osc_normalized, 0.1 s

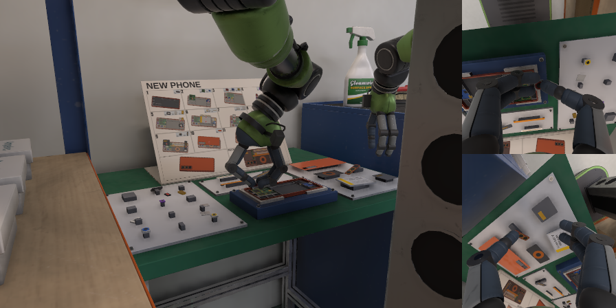R 297 -291 87, 0 0 -100, -87 50 0, 65, tips 0 -42 146, 12 40 147, -12 40 147. L 269 92 51, 1 6 -100, 19 98 6, 3, tips 0 11 130, 12 -7 130, -12 -12 131. Base. Camera -282 428 271, 87 -44 -23, -46 -89 -2

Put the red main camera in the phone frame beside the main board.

[0.000, -0.002, -0.001, 0.000, 0.000, 0.000, -0.04, 0.000, 0.000, 0.000, 0.000, 0.000, 0.000, 0.000, 0.000, 0.000, 0.000, -0.006, -0.018, 0.000, 0.000, 0.000, 1.00, 0.000, 0.000, 0.000, 0.000, 0.000, 0.000, 0.000, 0.000, 0.000, 0.000, 0.000, 0.000]
